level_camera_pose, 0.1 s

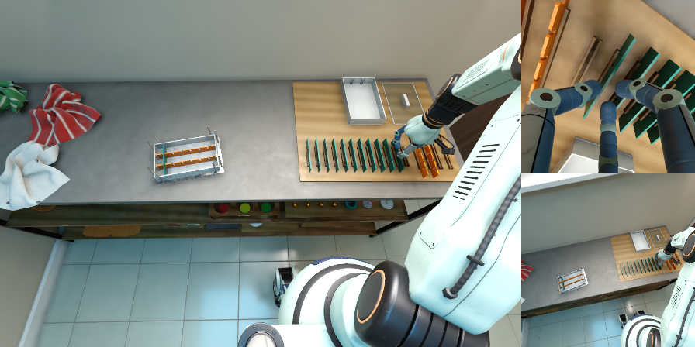R 475 677 414, -1 100 -1, -100 -1 1, 18, tips 0 -17 147, 14 9 147, -14 9 147. Base. Camera 739, 0 90 43, 100 0 0
R619669353499600499400499501018t500500500i500500500m500500500 B500500500

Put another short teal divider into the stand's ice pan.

R619670353499600499400499501018i499499499m500500499
